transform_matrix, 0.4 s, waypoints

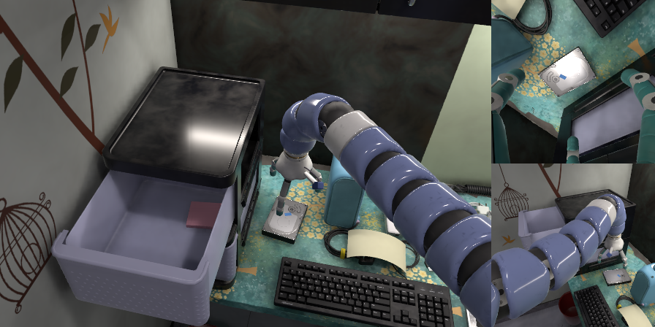R 856 -211 193, 9 -6 -99, 46 89 -1, 133, tips 0 -75 147, 64 37 147, -65 37 147. Camera 239 332 1060, 61 -39 -69, -54 -84 1
matrix: -0.884 0.458 0.092 0.856 0.455 0.889 -0.056 -0.211 -0.107 -0.008 -0.994 0.193; gripper: 0.133; thumb: 0.000 -0.075 0.147; index: 0.064 0.037 0.147; middle: -0.065 0.037 0.147

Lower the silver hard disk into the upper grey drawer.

matrix: -0.884 0.458 0.092 0.856 0.455 0.889 -0.056 -0.211 -0.108 -0.008 -0.994 0.088; gripper: 0.134; index: 0.065 0.037 0.147
